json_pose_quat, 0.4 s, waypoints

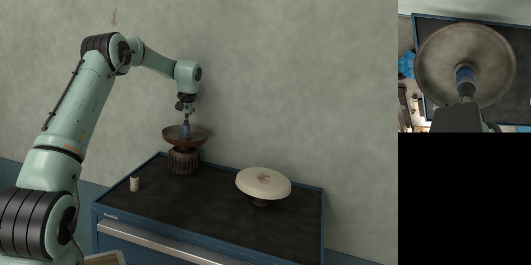R 747 -557 188, 9 -6 -99, -43 -90 2, 0. Camera -298 -99 567, 85 -42 -34, -41 -91 8
{"arm": {"position": [0.747, -0.557, 0.188], "rotation": [0.021, 0.973, -0.222, 0.053], "gripper": 0.000}}

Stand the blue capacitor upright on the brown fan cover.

{"arm": {"rotation": [0.021, 0.973, -0.222, 0.052], "gripper": 0.040}}
